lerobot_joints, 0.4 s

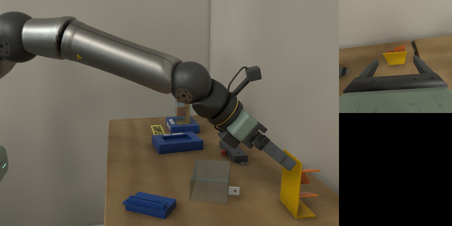R joints 41 55 21 57 14 26 -42, 790 -365 128, 77 -6 -64, -7 -100 0, 100. Torso joints 462. Camera 473 -960 371, 17 95 -24, 98 -18 -1
{"j1.pos": 41.1, "j2.pos": 54.8, "j3.pos": 21.4, "j4.pos": 56.9, "j5.pos": 14.3, "j6.pos": 26.3, "j7.pos": -41.9, "grip.pos": 91, "t1.pos": 462.2}

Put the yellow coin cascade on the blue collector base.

{"j1.pos": 38.5, "j2.pos": 59.6, "j3.pos": 19.8, "j4.pos": 49.9, "j5.pos": 13.6, "j6.pos": 28.0, "j7.pos": -40.6, "grip.pos": 91, "t1.pos": 462.2}
